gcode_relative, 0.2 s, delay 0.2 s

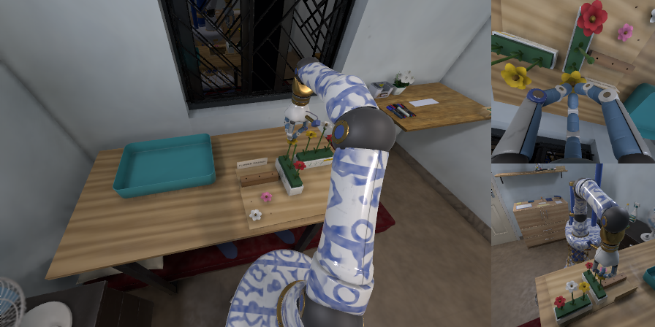R 615 26 225, 0 1 -100, -10 99 1, 6, tips 0 -11 147, 10 5 147, -10 6 147. Base. Camera 18 158 717, 66 6 -75, 9 -100 0

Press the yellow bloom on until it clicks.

G91 G1 X-0.7 Y-0.1 Z1.8 A0.0 B0.0 C0.0 S6.6
M100 (thumb) 0.0 1.4 -0.2
M100 (index) -1.4 -0.3 -0.2
